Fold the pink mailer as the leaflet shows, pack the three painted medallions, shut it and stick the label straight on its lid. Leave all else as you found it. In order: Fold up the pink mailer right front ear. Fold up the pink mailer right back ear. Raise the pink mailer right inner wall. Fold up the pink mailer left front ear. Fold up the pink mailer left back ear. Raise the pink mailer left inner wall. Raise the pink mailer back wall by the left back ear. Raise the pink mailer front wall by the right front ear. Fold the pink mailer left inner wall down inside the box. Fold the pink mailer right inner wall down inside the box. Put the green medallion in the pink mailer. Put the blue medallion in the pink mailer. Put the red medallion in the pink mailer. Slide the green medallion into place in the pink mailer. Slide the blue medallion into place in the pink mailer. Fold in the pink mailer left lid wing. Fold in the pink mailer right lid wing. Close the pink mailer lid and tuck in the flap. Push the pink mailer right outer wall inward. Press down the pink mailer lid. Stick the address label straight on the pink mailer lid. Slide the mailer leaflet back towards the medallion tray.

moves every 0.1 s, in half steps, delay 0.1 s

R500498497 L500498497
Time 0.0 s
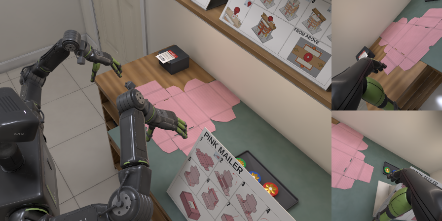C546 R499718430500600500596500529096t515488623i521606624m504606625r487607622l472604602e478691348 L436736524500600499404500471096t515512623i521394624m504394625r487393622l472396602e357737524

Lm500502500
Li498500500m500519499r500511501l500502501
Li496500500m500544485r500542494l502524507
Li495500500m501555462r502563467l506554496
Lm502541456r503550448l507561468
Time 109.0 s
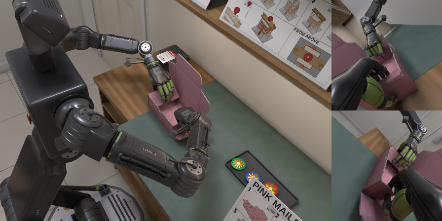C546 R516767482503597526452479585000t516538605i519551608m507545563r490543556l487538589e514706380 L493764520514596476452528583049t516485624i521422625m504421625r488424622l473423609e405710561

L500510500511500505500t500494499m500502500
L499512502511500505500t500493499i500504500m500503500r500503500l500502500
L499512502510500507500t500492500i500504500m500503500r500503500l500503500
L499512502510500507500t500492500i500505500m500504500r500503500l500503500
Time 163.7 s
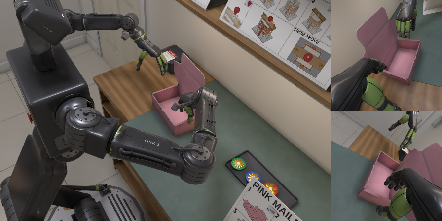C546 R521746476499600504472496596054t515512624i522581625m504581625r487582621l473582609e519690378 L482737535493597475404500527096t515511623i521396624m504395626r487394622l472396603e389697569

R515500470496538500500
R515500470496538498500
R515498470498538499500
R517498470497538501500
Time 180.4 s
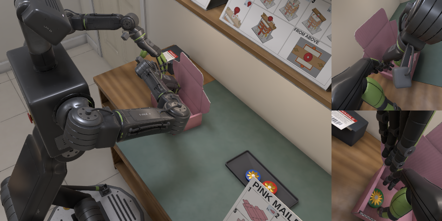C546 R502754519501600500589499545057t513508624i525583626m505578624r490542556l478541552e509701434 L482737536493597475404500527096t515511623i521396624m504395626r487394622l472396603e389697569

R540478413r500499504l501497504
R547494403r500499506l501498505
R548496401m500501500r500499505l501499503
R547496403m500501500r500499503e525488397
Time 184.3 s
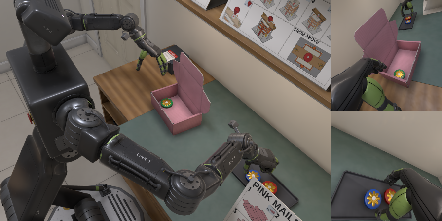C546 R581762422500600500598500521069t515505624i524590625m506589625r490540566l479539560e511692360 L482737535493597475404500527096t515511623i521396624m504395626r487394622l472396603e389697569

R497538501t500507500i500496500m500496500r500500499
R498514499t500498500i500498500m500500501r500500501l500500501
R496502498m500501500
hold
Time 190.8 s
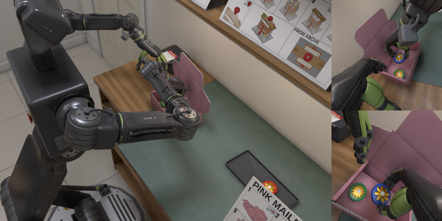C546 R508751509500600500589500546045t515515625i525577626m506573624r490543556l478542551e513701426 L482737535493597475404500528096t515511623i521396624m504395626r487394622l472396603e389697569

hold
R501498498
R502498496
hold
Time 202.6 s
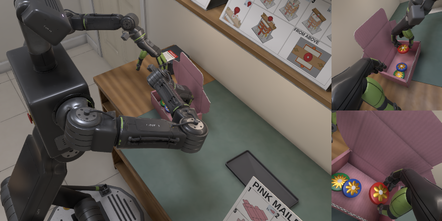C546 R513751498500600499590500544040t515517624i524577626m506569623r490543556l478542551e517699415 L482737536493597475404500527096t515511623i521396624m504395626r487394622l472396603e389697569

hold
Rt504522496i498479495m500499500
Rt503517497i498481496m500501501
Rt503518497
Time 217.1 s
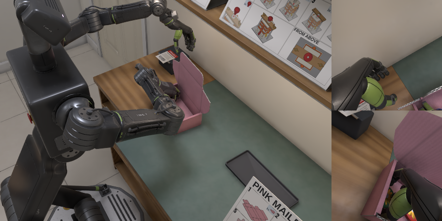C546 R500770523501600500590499544068t515505624i524588626m506588625r490540566l479539560e501710440 L520724555505593464411488456050t515485624i521421625m504421625r487420622l473418609e420691563

R498500495i500496500m500495500
R498500495t500505500i500496500m500495500
R498500495t500504500i500496500m500495500
Rt500504500i500495500m500495500
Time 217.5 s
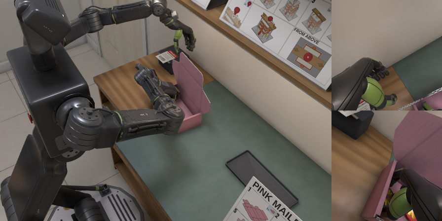C546 R500770523501600500590499544057t515512624i524583626m506584625r490540566l479539560e501710440 L520724555505593464411488456050t515485624i521421625m504421625r487420622l473418609e420691563

Rt500504500i500495500m500495500
R501498492t500504500i500495500m500495500
R503498488t500499500i500495500m500500501
R506498487t499500500i500499500m500499500
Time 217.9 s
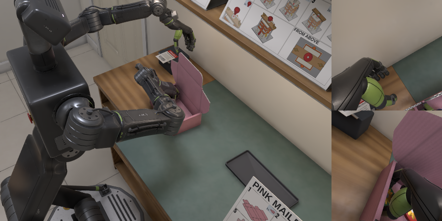C546 R500770523500600500590500544050t515514624i524578626m506581625r490540566l479539560e502710439 L520724555505593464411488456050t515485624i521421625m504421625r487420622l473418609e420691563

R506498487t500507499i499498499m500498499l500501499
Rt501514499i499496499m500495499r500500497l501500498
Rt501516498i499494499m500494499l501501497
R499496497t501514498i500493499m500493499r500500497
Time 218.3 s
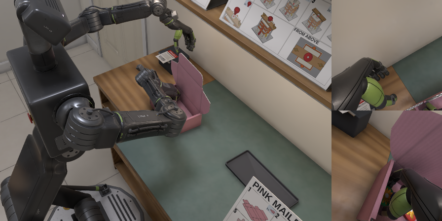C546 R501770521500600500590500544048t515516624i524577625m507580625r490540564l479539558e503710437 L520724555505593464411488456050t515485624i521421625m504421625r487420622l473418609e420691563

Rt501514498i500492499m499492499r500500497l501500497
Rt501510499i500494500m500494499r500500498l500500499
R499498497t500503500i499499500m500498500r500500501l500500501
R499500497t500499500i499502500m500502500
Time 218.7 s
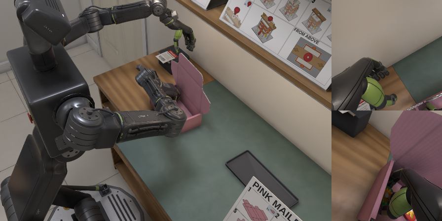C546 R501770521500600500590500544048t515516624i524577626m506580625r491540561l479539555e503710437 L520724555505593464411488456050t515485624i521421625m504421625r487420622l473418609e420691563

Rt500497500i500504500m500504500
R500498496t500494500i500506500m500506500
R506492485t500490500i500509500m500510500r500500502l500500501
R511488474t500492500m500510500l500500502
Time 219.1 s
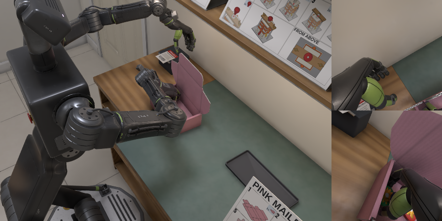C546 R501770521500600500590500544058t515511625i524582626m506585625r490540563l479540557e503710436 L520724555505593464411488456050t515485624i521421625m504421625r487420622l473418609e420691563

R514490467t500496500m500503500r500500502
R515496465m500498500
R511502470l500500501e515496476
R508504477
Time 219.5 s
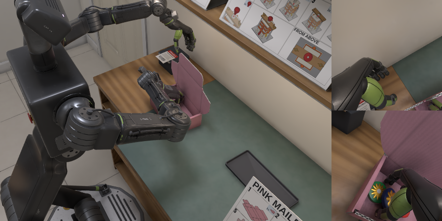C546 R504769514500600500590500544069t515505625i524588625m506590625r491540565l479540559e507710430 L520724555505593464411488456050t515485624i521421625m504421625r487420622l473418609e420691563

R503502488
Rr500500501
hold
hold
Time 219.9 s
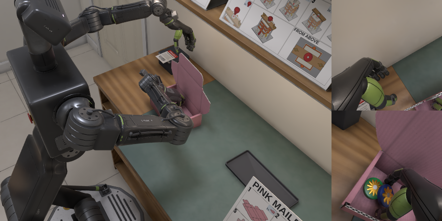C546 R505770512500600500590500544068t515505625i524588625m506589625r491540566l479539559e508710429 L520724555505593464411488456050t515485624i521421625m504421625r487420622l473418609e420691563

R502494496t500504500i500495500m500495500
R502492496
Rt500504500i500495500m500495500
R498496499t500504500i500495500m500495500
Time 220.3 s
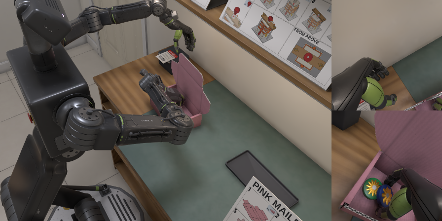C546 R505769512500600500590500544060t515509625i523583625m506584625r491540566l479539559e508709429 L520724555505593464411488456050t515485624i521421625m504421625r487420622l473418609e420691563

Rt500504500i500495500m500495500
R499496497t500504500i500495500m500495500
R502496490t500504500i500495500m500495500
R506496485t500499500i500495500m500499500
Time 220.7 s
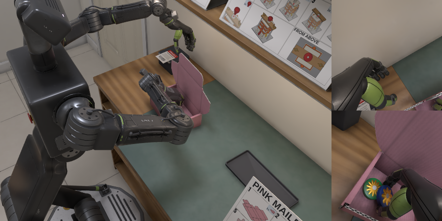C546 R505769512500600500590500544052t515512625i524578626m506579625r491540566l479539559e508709428 L520724555505593464411488456050t515485624i521421625m504421625r487420622l473418609e420691563

R507496483t500502500i500499500m500499500
R507498483t500508499i500498499m500497499r500500498l500500499
R507500483t501515498i500496499m500494498r500500497l500500497
R505500485t501516498i499494499m500493498l501500497
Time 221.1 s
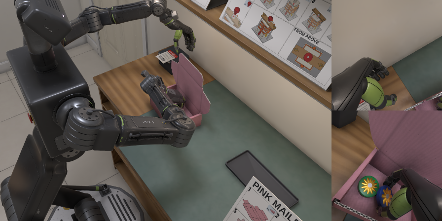C546 R507769509500600500590500544050t515512624i524577625m506578625r491540565l479540559e509709426 L520724555505593464411488456050t515485624i521421625m504421625r487420622l473418609e420691563

R504504486i499492499m500492498r500500497
R505508489i499491499m500491498r500500497l501501498
R503506493t500515498l500500498
Ri499492499m500492499r499500497l500500498
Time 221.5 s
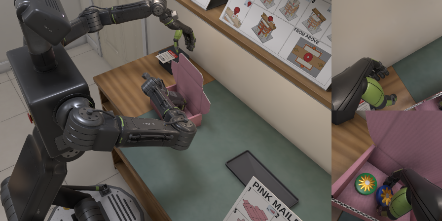C546 R508770507500600500590500544049t516513624i524576625m506577625r491540561l479540555e510710423 L520724555505593464411488456050t515485624i521421625m504421625r487420622l473418609e420691563

R500500496l500500498
Rr500501497l500501498
Rt500512499i500494499m500494499r500500498l500500499 L500502496
Rt500504500i500498500m500498500r500500501 L498528490500498500500
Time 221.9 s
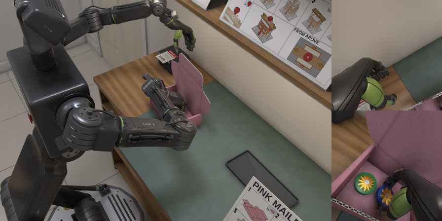C546 R508770507500600500590500544049t516513624i524576625m507578625r490540558l479540553e510710423 L520725555505593464411488456050t515485624i521421625m504421625r487420622l473418609e420691563

Rt500499500i500501500m500501500l500500501 L494558484
R499498497t500497500i500503500m500503500l500500501 L491572481500498500500
Rt500495500i500506500m500505500 L492568483500496500500
Rt500486500i499518500m500516500r500500502l500500502 L497542488
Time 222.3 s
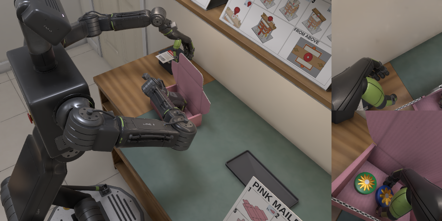C546 R508770506500600500590500544055t515510624i524579625m507580625r490540560l478540554e510710423 L518739552506593464412488455050t515485624i521421625m504421625r487420622l473418609e418698562

R500498496t500490500i499520499m500514500r500499503 L499512493
R505498483500498500500i499517498m500511500r500500502
R510500472500496500500i500503500m500506500r500500502l500500502
R513506471i500496501r500500502e511494474
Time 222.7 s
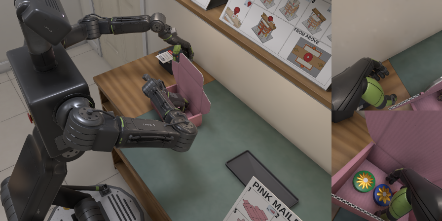C546 R509770504500600500589500545082t515500624i523599624m507594625r490540562l478540556e511710422 L518741551506593464412488454050t515485624i521421625m504421625r487420622l473418609e417699562

R509514475r500500502 L497498497
R505522485t500504500m499499500r500501502l501499502 L484502491e489496506
R502530490t499508501i500497501m499495501r500501500l501499500 L470508485
R500532491t499510501i500497500m499495501r500500497l501501498 L468506484496500498500
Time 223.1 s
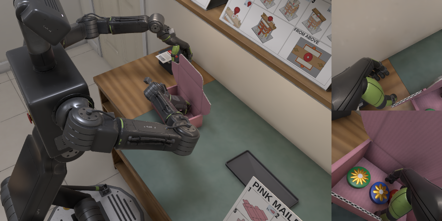C546 R510770502501600501589499546081t516499624i523594626m507595624r490540565l479539558e512709418 L515741550506593464412488454050t515485624i521421625m504421625r487420622l473418609e414698563

Rt499509501r500500497l501500497 L473504486493500497500
Rt499510501r500500497l500500498 L477502488491500496500t499501500
Rt499509501r500500497l500500498 L477502483489498495500t499502500
Rt499508501 L475500476484498491500
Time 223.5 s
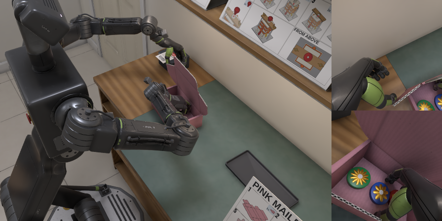C546 R510770502501600501589499546080t516499624i523592625m507595624r490540561l479540555e512709418 L509742547509590458412488454047t515483624i521421625m504421625r487420622l473418609e407700565

Rt499507500i501500500m499497501r500501498 L478498471481500488500t500504500
L485494465481504483500
Rt499506501r499501501l500500501 L491492461478508482500t501505500
Rt500505501 L500492459478514482500t501506500
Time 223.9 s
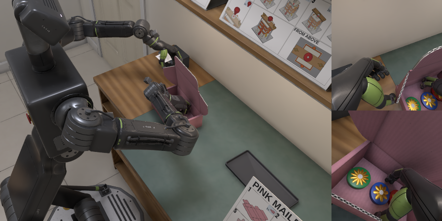C546 R510771502501600501589498546080t516498624i524592625m507595624r490541559l479540554e512709418 L505741540518582445410492458048t513484624i521421625m504421625r487420622l473418609e399704565

Rr500500502l500500502 L509492460478518480500t502505501
Rt500504500r500500502 L514496463478518482500t502505501
Ri500501500m500498501r500500502l501499502 L514498467479516484500t503503501
Rr500500502 L511498479487510490500
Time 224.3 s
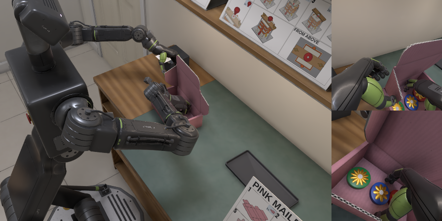C546 R510771502501600501589499546080t516498624i524592625m507595624r490541562l478540556e512709418 L507739532521570432405498469053t513488625i521421625m504421625r487420622l473418609e398708564

Rt499503501r500500502l501499502 L506500492495504496500t503500500
Rl500500501 Lt503499500
R498532488r500500501l500500501 L501500498
L502498494t501496500i500505500m500505500r500505500l500506500
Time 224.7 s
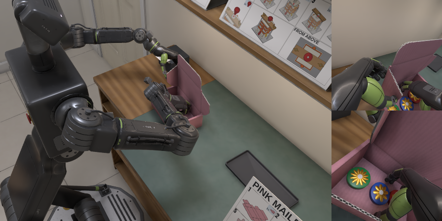C546 R510770502501600501589499546080t516498624i524592625m507594624r490541564l479539558e512709418 L508739531521567428404500472053t515488625i521421625m504421625r487420622l473418609e399710562

Rt499504500 L507496488500502500500t500495500
Rt499506500i500499500m499497501l500500499 L513496480500506500500t500495500i500505500m500505500r500506500l500505500
Rr500500499 L514496478500508500500t500501500i501500500m500505500r500506500l500505500
Rt499505501 L513498480500508500500m500505500r500506500l500505500
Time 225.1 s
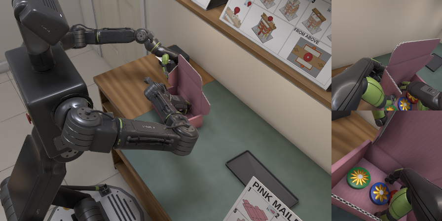C546 R510771502501600501589499546081t516498624i524592625m507594624r490541564l478539558e512709418 L510739528518567428403500476045t514485625i521424626m504426625r487427622l473425609e402711561

Ri499500500m499498501 L510498482t502498500i500501500m500499500
Rt499504501 L509498484500498500500t503490499i500505499m500499500e506494502
Ri500501500 L510500487502492501500
Rr500500501 L509500489502490501500t502492499i500505499m500503499r500502500l500502500
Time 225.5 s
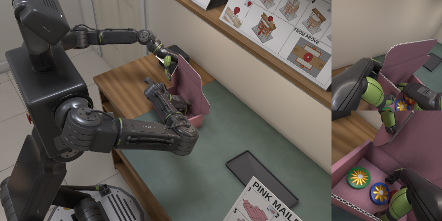C546 R510771502501600501589499546081t515498624i523592625m507594624r490541563l478539557e512709418 L512739525519567428403500475040t514481624i521427625m504427625r487431622l473429609e404710561

Rl501500501 L510498491500490500500t501493499i500506499m500504499
L509498493500488500500t500493499i500506500r500502500l500503500
L509498493500486500500t500492499i500506500m500503500r500502500
L509498493500486500500t501491499i500506500m500503500r500502500l500502500
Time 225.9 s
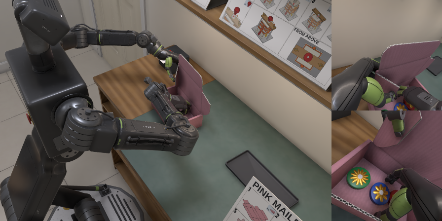C546 R510771502501600501589499546081t516498624i524593625m507594624r490541564l479539558e512709418 L514738524525567430406500467030t514476624i521431625m504431624r487433622l473431609e404710562

L511500496500488500500t501491499i500507499m500504500r500503500l500503500
Rl500500499 L510498498500488500500t501495499i500505499r500504500l500504500
Rr500500499 L510498498500490500500i500504499m500503500r500504500l500504500
L509498500500492500500t500497499i500504499l500503500
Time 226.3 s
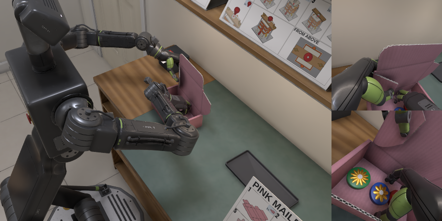C546 R510771502501600501589499546081t516498624i524593625m507594624r490541564l479539558e512709418 L516738524531567432409500459021t514472623i521436624m504435624r487437622l473435609e404710561

Li500503500m500502500
Lt500496500r500502500
Li500502500m500502500l500501500
Lt500495499i500503499r500502499l500502500
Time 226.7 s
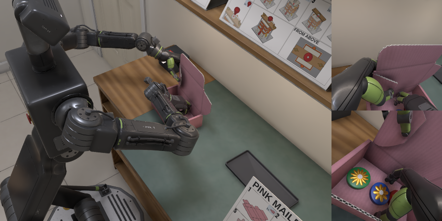C546 R511771502501600501589499546081t516498624i524593625m507594624r490540563l479539557e512709418 L516738524532567433410500457018t514471623i521437625m504437624r487439622l473437609e404711561

Lt501494499i500504499m500502500r500503499
Lt501492498i500505499
L503500499t501492498
Lt500492498i500506499m500503500r501503499l500502500
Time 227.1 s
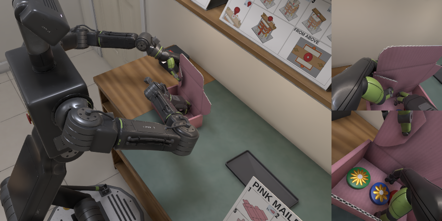C546 R511771502501600501589499546081t516498624i524593625m507594624r490540563l479539557e512709418 L516738524532567433410500457012t515466623i521440624m504439624r487440622l473439609e404711561

Li500506499r501503499
Lm500503500l500503500
Lt499495499i499505498m500503499r500502499
Lr500502499l500502500
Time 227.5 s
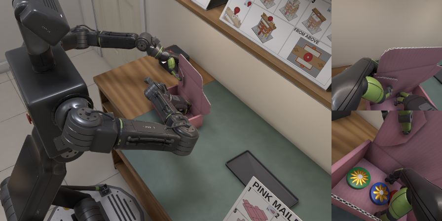C546 R511771502501600501589499546081t516498624i524593625m507594624r490540563l479539557e512709418 L516738524532567433410500457006t514464622i521443624m504442624r488442621l473441609e404711561

L502500501497498507500t500498500i500502500m500501500r500501500l500501500
L500504504492494518500t501500500i501500501m500499501r500499500l500499500
L503506514491494520500t500502499i501497500m500497500r500497500l500496500
L509508530495496511500t500504500i500495500m500495500r500496500l500497500
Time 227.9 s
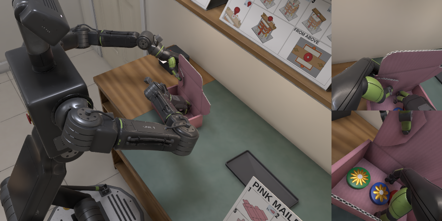C546 R511771502501600501589499546081t516498624i524593625m507594624r490540563l479539557e512709418 L516739525527567431411489455009t515466623i521442625m504441625r488441621l473441609e407709561

Rt499505500 L503506538t500511500i500487500m500488500r500490500l499485500
L489502536t500527501i500479501m500479501r500477501l500478501
L479498532504500502500t501538499i500473501m500475501r500470501l499471499
Rt499504501 L482496531507502505500t501535498i500478501
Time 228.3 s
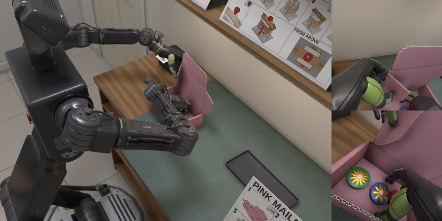C546 R510771502501600501589499546081t516498624i524593625m507594624r490540563l479539557e512709418 L514740533527567431412488454057t515492624i521420626m504420626r488418622l472417610e404708562

R498520490 L480490535515502506500t500512499i500487500m500487500r500488499l501491498
R498502495r500500501l500500501 L467480540525502509500t501496501l501496498
R497468497 L453468528531502509500t500491502l500497499e468456523
R494426498t500503500i500499500 L444452499534502508500
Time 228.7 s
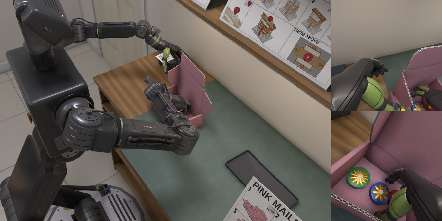C546 R510768502500600500589500546077t515501625i524593625m506593625r490540564l479539558e513708418 L508737542522579442412490454080t516502624i521407626m504407626r488406622l473408608e399702566

R497398492t500499500i499500500m500500501r500500502l500500502e520452498 L437444475535502509500
R500398480502500501500i500501500e523450486 L436444468535502509500
R510410461504500502500i500501500m500501500e526456461 L446448464535502509500
R524426439507500505500e526462431 L463454454535502511500
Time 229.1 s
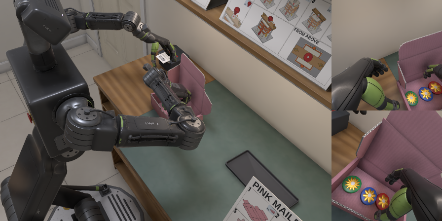C546 R510750499500600501589500546078t515500625i523594625m506593626r490540566l478539560e516700417 L496727538517591462412497453078t515500625i521407626m504407626r488406622l472405607e394695569

R533438423508500506500 L490464437534502513500
R534442417509500504500 L521474417533502514500
R534442417511500505500 L541486406530500515500
R537442420510500507500 L549498403526500516500
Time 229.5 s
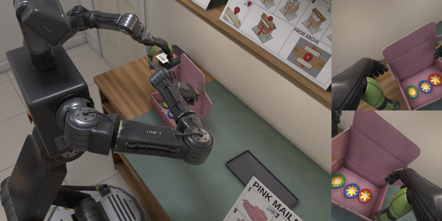C546 R518735481496600509589499545079t515500625i524594625m506594625r490540566l478539560e521692392 L497721522507599488411501454078t515500625i521407626m504407626r488406622l472405607e414691565

R548446436511500514500 L545520412519500511500e616494444
R564454462515500522500 L537548431514500508500
R581462489517502525500 L525574458509500504500
R589472510517502525500 L511592485
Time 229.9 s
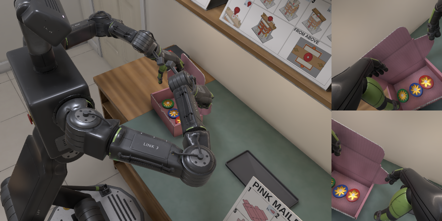C546 R531725472482596520589507545079t515500625i524594625m506594625r490540566l478539560e518687376 L505730508500600500411500454078t515500625i521407626m504407626r488406622l472405607e433693555

R589484530512502518500e506496520 L504600502
R585496546505500509500e513496549 L500602504
R583502554502500501500e514500567 L499578502
R583504554e513500575 L498536499
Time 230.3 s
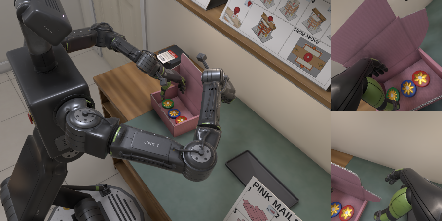C546 R551723481473593525588513546079t515500625i524594625m506594625r490540566l478539560e521687384 L506751508500600500411500454078t515500625i521407626m504407626r488406622l472405607e430703553

R563502540
R529502519
Ri500499500
hold
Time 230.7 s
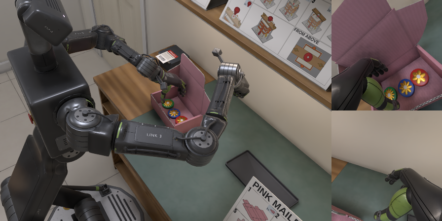C546 R560724486474593525588512546079t515500625i524594625m506594625r490540566l478539560e522686392 L506752508500600500411500454078t515500625i521407626m504407626r488406622l472405607e430704553

hold
hold
hold
R497500503 L497498503
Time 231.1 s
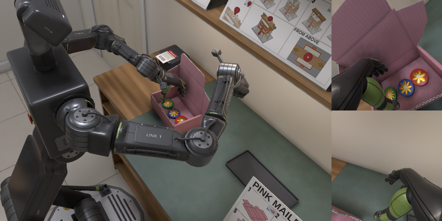C546 R559724486474593525588512546079t515500625i523593625m506594625r490540566l478539560e522686392 L506752508500600500411500454078t515500625i521407626m504407626r488406622l472405607e430704553

hold
hold
hold
R493512497t500511500i500488500m500488500 L498534495
